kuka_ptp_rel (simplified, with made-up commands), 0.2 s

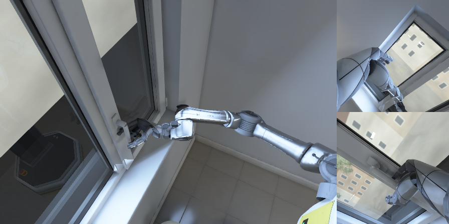R joints 57 37 -30 83 -144 27 -67, 824 -32 1342, 42 91 1, 91 -42 0, 34, tips 13 14 133, 18 81 137, 7 47 79, -11 43 70. L joints 89 83 -10 117 -108 91 -53, 475 237 1687, 72 -67 -17, -69 -72 -6, 104, tips 9 10 133, 25 -112 135, 6 -113 135, -11 -113 131. Torso joints 856. Camera 466 282 2108, 28 -52 -80, -89 -45 -2

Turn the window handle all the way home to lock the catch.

R: PTP_REL {A1 -0.49, A2 0.56, A3 0.44, A4 1.09, A5 -0.52, A6 0.74, A7 0.01}
R: GRIP(37.1)
R: SET_thumb({thumb_x 0.6, thumb_y 2.8, thumb_z 1.1})
R: SET_index({index_x -1.2, index_y -0.3, index_z -1.0})
R: SET_middle({middle_x 0.0, middle_y -1.0, middle_z 1.5})
L: PTP_REL {A1 -0.03, A2 -0.03, A3 -0.04, A4 0.07, A5 -0.07, A6 -0.01, A7 0.09}
